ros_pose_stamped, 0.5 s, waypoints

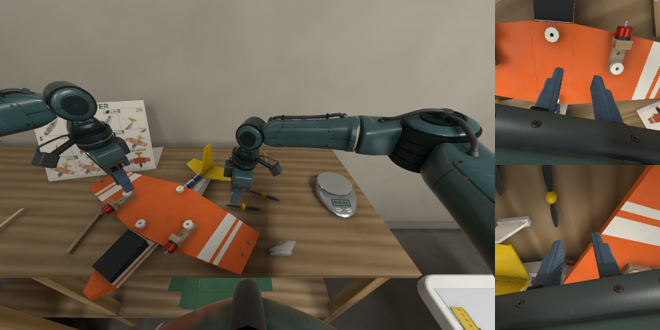R 462 39 113, 0 24 -97, -100 -4 -1, 36. L 433 320 187, 1 -1 -100, 59 81 0, 36. Base. Head 0 38. Camera 116 0 494, 79 0 -62, 0 -100 0
right_pose: {position: {x: 0.4618, y: 0.0386, z: 0.1134}, orientation: {x: -0.717, y: 0.687, z: 0.082, w: 0.088}}
right_gripper: {position: 0.0362}
left_pose: {position: {x: 0.4327, y: 0.3205, z: 0.1872}, orientation: {x: 0.309, y: 0.951, z: -0.002, w: 0.004}}
left_gripper: {position: 0.0364}
base: {forward: 0.0000, left: 0.0000, turn_left: 0.000}
head: {pan: 0.000, tilt: 0.663}

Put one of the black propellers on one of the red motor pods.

right_pose: {position: {x: 0.5306, y: -0.0487, z: 0.0788}, orientation: {x: -0.564, y: 0.797, z: 0.118, w: 0.182}}
left_pose: {position: {x: 0.3996, y: 0.2786, z: 0.2058}, orientation: {x: 0.569, y: 0.822, z: -0.002, w: 0.002}}
base: {forward: 0.0000, left: -0.0001, turn_left: 0.000}
